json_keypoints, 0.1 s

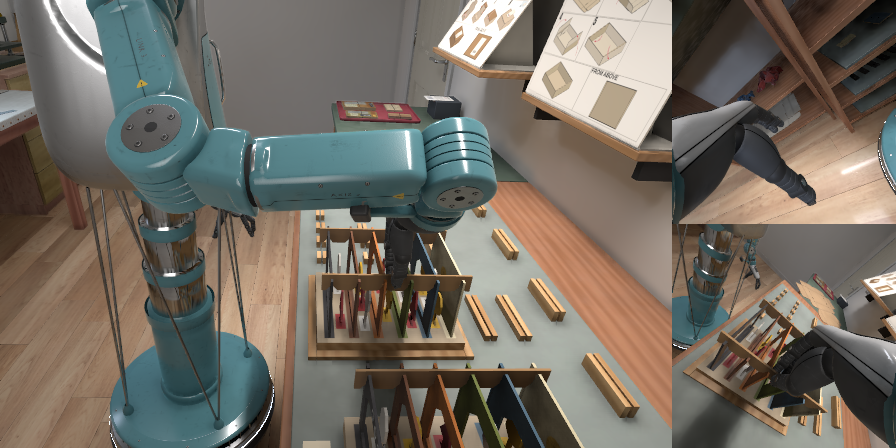R 363 -501 979, -2 -2 -100, 22 98 -2, 1, tips 15 37 124, 21 53 125, 4 54 125. L 144 310 581, -1 0 -100, -100 0 1, 96, tips 15 12 123, 21 -106 124, 4 -106 125. Base. Camera 157 -939 1317, 22 84 -49, 97 -23 5
{"right": {"points": [364.8, -498.4, 1098.5, 360.5, -510.8, 978.7, 365.1, -490.3, 978.3], "thumb": [15.3, 37.4, 124.5], "index": [21.0, 52.7, 125.2], "middle": [4.0, 54.0, 124.8]}, "left": {"points": [145.6, 310.1, 701.2, 86.2, 310.1, 581.9, 202.2, 310.0, 580.5], "thumb": [15.2, 12.0, 123.1], "index": [21.2, -105.7, 124.2], "middle": [4.1, -106.2, 125.3]}, "base": [0.0, 0.0, 0.000]}

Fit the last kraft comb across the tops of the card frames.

{"right": {"points": [364.7, -498.4, 1095.3, 360.6, -510.4, 975.6, 364.9, -490.9, 975.2], "thumb": [15.4, 39.4, 124.0], "index": [20.5, 50.9, 124.8], "middle": [4.1, 53.4, 124.5]}}
